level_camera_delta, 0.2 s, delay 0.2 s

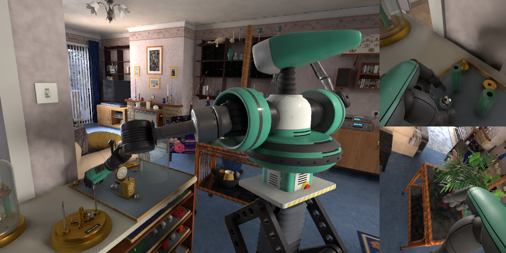R 534 0 1240, 1 100 1, -47 0 88, 96, tips 15 -12 123, 21 106 124, 4 106 125, -13 107 122, -28 104 102. L -431 492 895, -30 86 41, 81 0 59, 18, tips 15 -24 124, 15 -70 126, 6 -43 74, -10 -40 66, -22 -39 60. Base. Camera 1332, 1 22 97, 100 -4 0

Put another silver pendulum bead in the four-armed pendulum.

R500500500t500500500 L500508500500500500488t500492500i500511500m500500500l500500500 B500500500
